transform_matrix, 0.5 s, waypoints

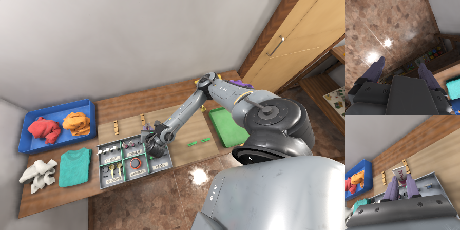R 440 -205 212, 62 -42 -66, -75 -55 -36, 24. L 300 400 179, 0 0 -100, 100 0 0, 94. Base. Camera 190 -54 931, 21 -38 -90, -87 -48 0
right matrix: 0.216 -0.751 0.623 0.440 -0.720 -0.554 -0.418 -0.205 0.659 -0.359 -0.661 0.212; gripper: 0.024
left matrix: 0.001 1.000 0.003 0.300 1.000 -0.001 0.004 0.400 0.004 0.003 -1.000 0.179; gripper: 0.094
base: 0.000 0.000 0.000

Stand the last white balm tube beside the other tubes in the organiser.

right matrix: 0.368 -0.709 0.601 0.484 -0.375 -0.705 -0.602 -0.125 0.851 -0.004 -0.526 0.131; gripper: 0.018
left matrix: 0.001 1.000 0.003 0.300 1.000 -0.001 0.003 0.400 0.003 0.003 -1.000 0.179
